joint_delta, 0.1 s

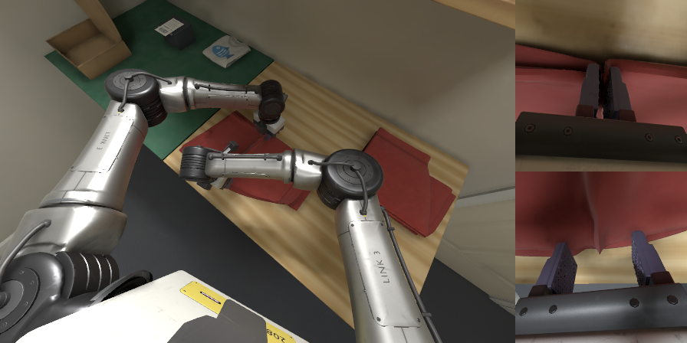R joints 81 -18 -100 91 71 -88 118, 329 218 39, 18 -2 -98, -11 -99 0, 64. L joints 82 32 -96 91 83 -80 -137, 558 144 34, 0 0 -100, -29 -96 0, 10. Torso joints 340. Base. Head 25 69. Camera 211 24 583, 33 15 -93, 42 -91 0

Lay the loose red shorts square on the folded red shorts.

R495500494497494504499500 L501500501501501499500495 B500500500
